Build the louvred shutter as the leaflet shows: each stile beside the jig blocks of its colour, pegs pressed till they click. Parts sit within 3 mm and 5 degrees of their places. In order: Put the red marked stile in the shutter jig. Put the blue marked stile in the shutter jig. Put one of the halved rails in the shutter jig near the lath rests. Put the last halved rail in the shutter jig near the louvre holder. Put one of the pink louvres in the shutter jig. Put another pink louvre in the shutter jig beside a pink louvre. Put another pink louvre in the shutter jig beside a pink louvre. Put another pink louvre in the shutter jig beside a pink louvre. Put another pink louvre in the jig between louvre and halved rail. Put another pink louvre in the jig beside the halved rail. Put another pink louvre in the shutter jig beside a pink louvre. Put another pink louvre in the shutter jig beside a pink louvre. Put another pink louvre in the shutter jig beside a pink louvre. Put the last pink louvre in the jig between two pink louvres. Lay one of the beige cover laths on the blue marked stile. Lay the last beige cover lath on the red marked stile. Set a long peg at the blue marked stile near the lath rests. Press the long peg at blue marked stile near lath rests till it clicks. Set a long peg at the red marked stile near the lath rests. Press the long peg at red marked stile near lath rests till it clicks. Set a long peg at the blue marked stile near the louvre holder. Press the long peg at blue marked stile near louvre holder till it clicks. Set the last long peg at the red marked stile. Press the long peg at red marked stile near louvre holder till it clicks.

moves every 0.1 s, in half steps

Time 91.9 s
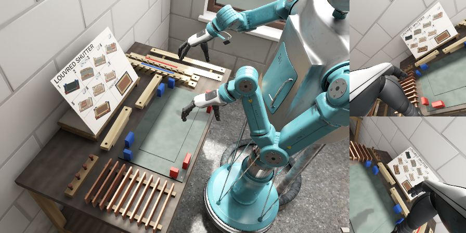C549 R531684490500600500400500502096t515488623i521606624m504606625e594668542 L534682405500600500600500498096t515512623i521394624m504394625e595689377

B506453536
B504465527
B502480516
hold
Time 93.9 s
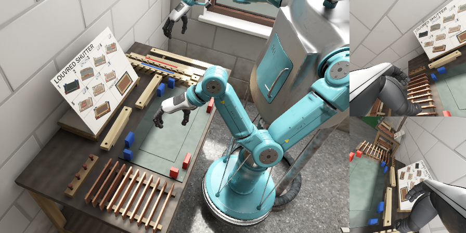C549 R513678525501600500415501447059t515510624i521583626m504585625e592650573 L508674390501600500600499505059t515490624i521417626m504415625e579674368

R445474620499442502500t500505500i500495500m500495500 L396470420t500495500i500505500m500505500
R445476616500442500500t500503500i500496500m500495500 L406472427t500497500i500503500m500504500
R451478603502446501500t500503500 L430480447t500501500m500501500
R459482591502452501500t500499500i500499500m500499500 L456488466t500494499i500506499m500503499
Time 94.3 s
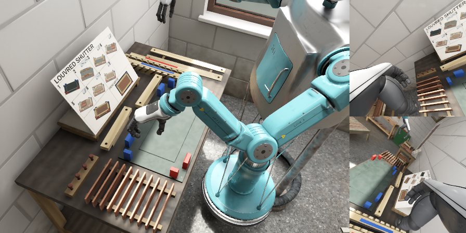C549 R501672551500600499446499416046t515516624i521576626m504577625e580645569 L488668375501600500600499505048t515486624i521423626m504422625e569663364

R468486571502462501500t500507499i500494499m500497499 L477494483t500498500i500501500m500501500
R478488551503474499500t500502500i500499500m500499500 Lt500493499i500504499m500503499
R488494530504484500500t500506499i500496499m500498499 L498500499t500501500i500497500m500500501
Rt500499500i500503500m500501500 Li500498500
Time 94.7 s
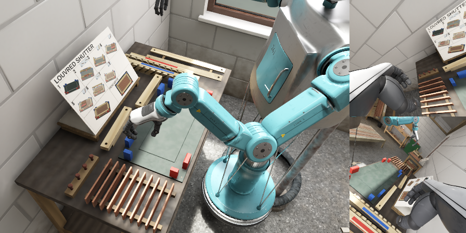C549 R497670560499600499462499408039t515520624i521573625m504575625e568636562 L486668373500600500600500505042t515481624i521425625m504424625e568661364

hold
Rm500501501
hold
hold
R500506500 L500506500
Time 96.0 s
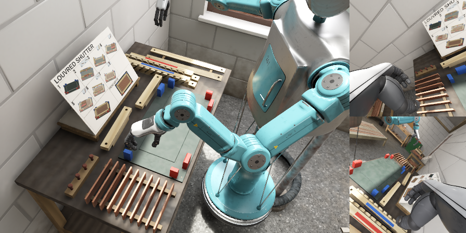C549 R496686561501600500462501408043t515518624i521576625m504576626e566652562 L486683373500600500600500505045t515483624i521423625m504423626e568676363

R500544500e499552502 L500544500e496546498
R500540500e498548504 L500542500e495544497
R498542499e498548504 L500544500e495546497
R498542499e498550504 L500542500e494546499
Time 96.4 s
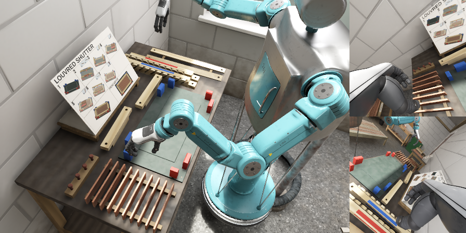C549 R496695560501600500462501408043t515518624i521576625m504576626e566663562 L486692374500600500600500505045t515483624i521423625m504423626e567686363

R500542500e498550504 L500540500e492546498
R500544500e498550504 L500542500e493546497
R500542500e498550504 L500544500e493546497
R500544500e498550504 L500544500501500498500e495548497
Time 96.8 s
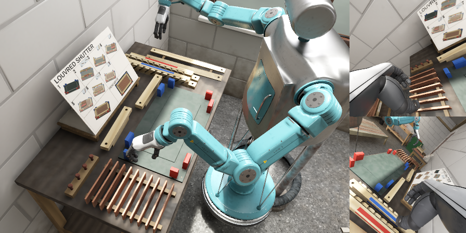C549 R496704560500600500462501408043t515518624i521576625m504576626e566674563 L486701373500600500600500505045t515483624i521423625m504423626e566696362

R502542501e500550504 L500542500e492546498
R500544500e500550504 L500544500e495548497
R500540500e497548505 L498540499e493546497
R500542500e497550505 L498540499e493548497
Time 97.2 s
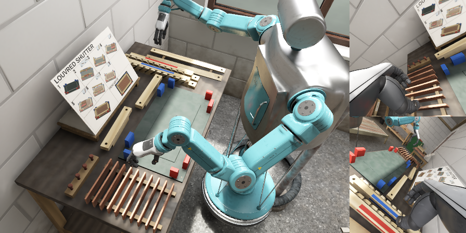C549 R496712560500600500462501408043t515518624i521576625m504576626e566684564 L486710373501600500600499505045t515483624i521423625m504423626e565706362

R500544500e498552504 L500544500e493550497
R500544500e497552505 L500544500e495550497
R500542500e497550505 L500542500e493548497
R500542500e499550506 L500542500e494548495
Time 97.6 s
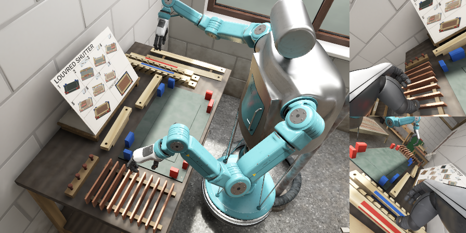C549 R496721560500600501462501408043t515518624i521576625m504576626e566695565 L486719373501600500600499505045t515483624i521423625m504423626e563716361

R500542500e499550506 L502542501e494548495
R500540500e499550506 L500540500e493548497
R500536500e497548505 L500534500e489546495
R502528501e497546507 L500528500e487542494
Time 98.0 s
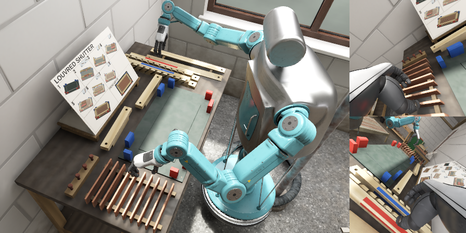C549 R496730560500600500462501408043t515518624i521576625m504576626e565705566 L486727373501600500600499505045t515483624i521423625m504423626e562726360

R502516501e497532505 L502518501499500502500e491530496
hold
R500500500499500502500
L500500500
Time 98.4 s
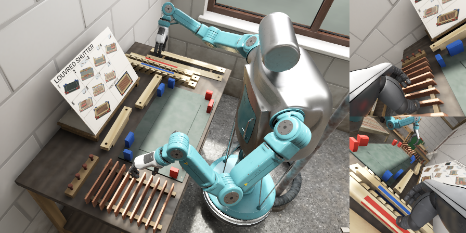C549 R497731561500600500462500408043t515518624i521576625m504576626e565709567 L486729374500600500600500505045t515483624i521423625m504423626e560730359

hold
hold
hold
R504506502495500502500t500496500i500503500m500503499
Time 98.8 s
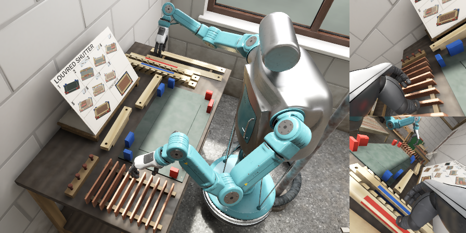C549 R496732560500600500462500408043t515518624i521576625m504576626e565709567 L486729374500600500600500505045t515483624i521423625m504423626e560730359

R506512505489500504500e515504510
R511520510481500507500i500503500m500503500e526504515
R513524510475500510500e527510513
R511520510478500509500
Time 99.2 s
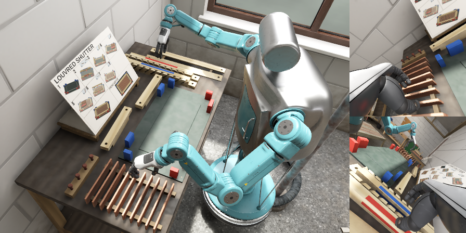C549 R498735562495599488462487408050t515515624i521579625m504579625e570710569 L486729374500600500600500505045t515483624i521423625m504423626e560730359

R508516506484500506500
R504508502492500503500
hold
R500500500
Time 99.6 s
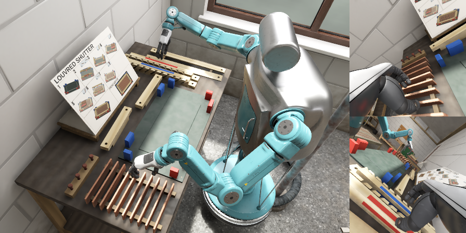C549 R499737562492598481462479410050t515514624i521579625m504580625e571712569 L486729374500600500600500505045t515483624i521423625m504423626e560730359

hold
hold
R497512501
R495524502
R492538503
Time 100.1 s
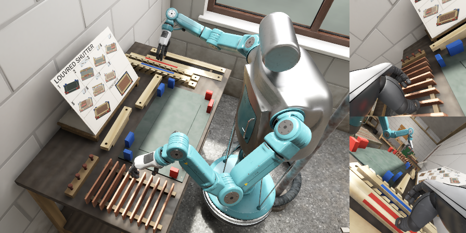C549 R498740562492598481462479410050t515514624i521579625m504580625e571713569 L486729374500600500600500505045t515483624i521423625m504423626e560730359

R491544505
R495544502
R497536501
R500528500
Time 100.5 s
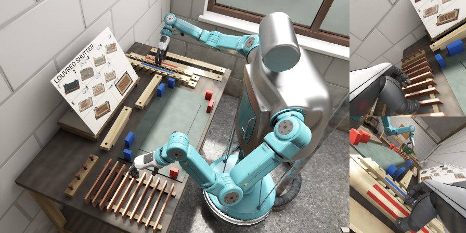C549 R497748563492598481462479410050t515514624i521579625m504580625e570715567 L486729374500600500600500505045t515483624i521423625m504423626e560730359

R501524503
R503514508
R507506514
R509504522
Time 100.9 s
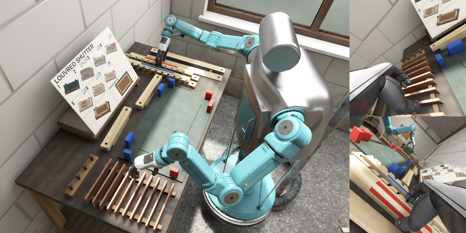C549 R498750564492598480463479410052t515514624i521582625m504582626e570715567 L486729373500600500600500505045t515483624i521423625m504423626e561730359

R509502522
R505494513i500497500m500497499
R501482503i500496500m500496499 L500500500
R499458497503500499500
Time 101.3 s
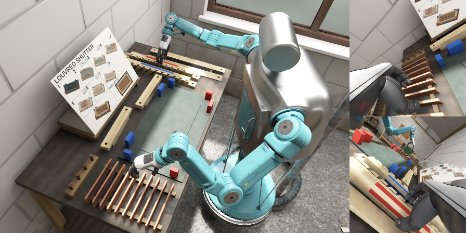C549 R499749566492598481462479410050t515514624i521579625m504579625e570714568 L486729374500600500600500505045t515483624i521423625m504423626e560730359

R498440495508500497500i500499500m500499500
R497452492519500493500i500501500m500501500
R494476488526500488500
R494494488523500489500
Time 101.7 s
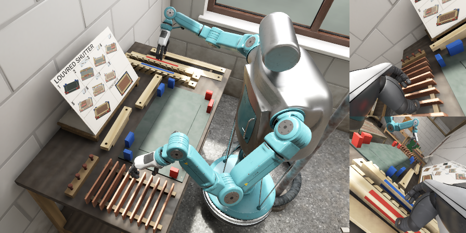C549 R498740565498600494462494408050t515514624i521579625m504579625e569710569 L486729374500600500600500505045t515483624i521423625m504423626e561730359

R497498492517500492500
R499500497
hold
hold
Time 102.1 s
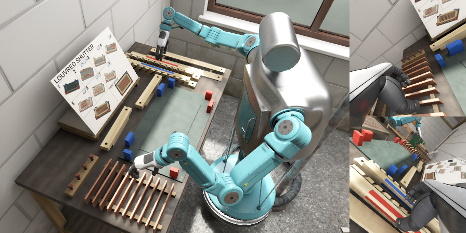C549 R498740565500600500462500408050t515514624i521579625m504579625e569710569 L486729374500600500600500505045t515483624i521423625m504423626e561730359

R498516495500498500500t500503500i500497500m500498500
R497534492t500504500i500498500m500499500
R497548492t501516498i500490499m500496500
R497548496t500504500i500496500
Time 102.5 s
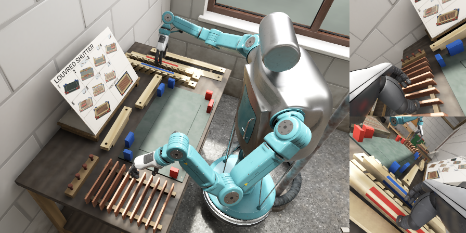C549 R498746563500600500462500407043t515519624i521576625m504578625e569712568 L486729373500600500600500505045t515483624i521423625m504423626e561730359

R499540497t500503501i500496501m500491501
R499528497t499500501i500497500m500491500
R501518498t500505500m500500499
Rt501508498m500503499
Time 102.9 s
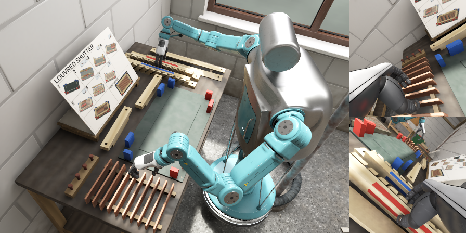C549 R498752563500600500462500407035t515521625i521571625m504572625e569714567 L486729373500600500600500505045t515483624i521423625m504423626e561730359

Rt501512498i500495499m500500499
Ri500494499m500497500
Rt501511498i500492499m500496500
R498490499t501512498
R500474500t501513497i500492498m500496499
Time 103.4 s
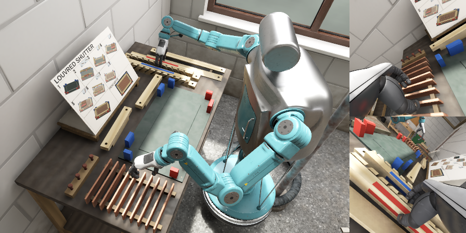C549 R497751563500600500462500407033t515523624i521571625m504572625e569714567 L486729374500600500600500505045t515483624i521423625m504423626e561730359

R500448496501502503500t501515497i499490498m500495499
R502422487501504503500t501516496i499489497
R505412467500514500500t501517496m500494499
R509416438498526499500t502518495i500489497m500494498
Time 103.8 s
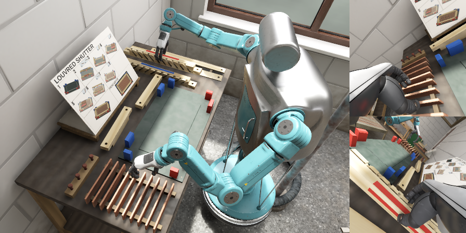C549 R498738560499600500458500409032t515524624i521570625m504572625e570711569 L486729374500600500600500505045t515483624i521423625m504423626e561730359

R515438408498538499500t502519495i500488497m500493498
R520466383500548500500t502520495
R522486369500554500500t502521494i500487497
R524494365497556501500
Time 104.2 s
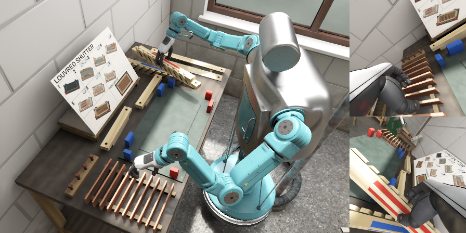C549 R502730534500600502428501430032t515524624i521570625m504572625e576715570 L486729374500600500600500505045t515483624i521423625m504423626e561730359

R527496364497554501500t502523494i499486497m500492498
R533496365497552501500t503524493i499485496
R536496367497552501500
R543496368496550500500t503526492i500484495m500491497
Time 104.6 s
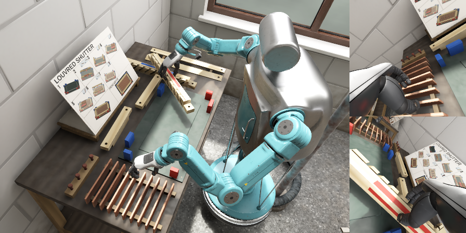C549 R509730507500600501408500462032t515524624i521570625m504572625e571721563 L486729374500600500600500505045t515483624i521423625m504423626e560730359

R546494369496548498500e418518426
R550494371498546499500t502528491i499482495e404490422
R549494382497542501500t503529490m501491497e398454430
R545494400497534501500t503530490m501490497e398408449
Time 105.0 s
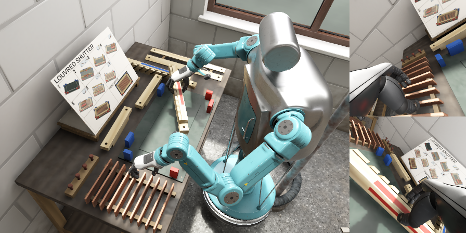C549 R519729481499600500400499492031t515524624i520569625m504572625e553720548 L486729373500600500600500505045t515483624i521423625m504423626e561730359

R542498416498530499500t503531489i500481494e402370456
R542498416499532497500t502529490m500490497e406350431
R547498405499536497500i500482494e415346385
R551496396499538497500t502527491i499483495m500491497e436360350
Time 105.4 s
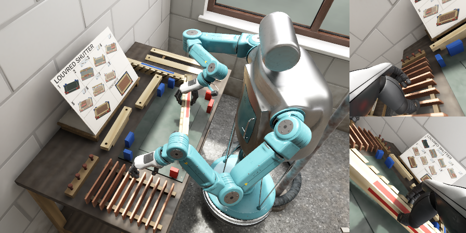C549 R529729463499600500401499515031t515524624i521569625m504572625e533692532 L486729374500600500600500505045t515483624i521423625m504423626e561730359

R552500394498540499500e464390333
R547504405498536499500i499484495e490424347
R533514434498524499500t502526491e503456395
R518518467498512499500e506476445
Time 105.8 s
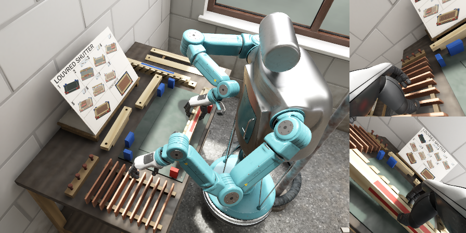C549 R537731446500600500407500536031t515524624i520569625m504572625e529675502 L486729373500600500600500505045t515483624i521423625m504423626e560730359

R507512490e505490480
Rt503527491e502496496
R501496498500500500500
hold
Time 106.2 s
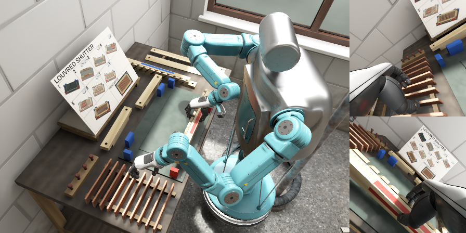C549 R537733445500600500407500537031t515524624i520569625m504572625e530674500 L486729374500600500600500505045t515483624i521423625m504423626e560730359

hold
R498500499504500497500
R495506497508502493500e502492492
R494516495508502493500e504482486
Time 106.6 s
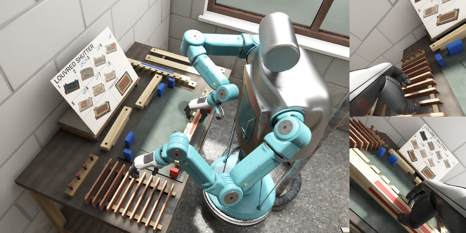C549 R537734445503600503407501538031t515524624i520569625m504572625e530673499 L486729374500600500600500505045t515483624i521423625m504423626e560730359

R497524496e506476487
R500530500e502492490
R500536500500500500500t502528491i500483495e499510493
R500544500e499524493
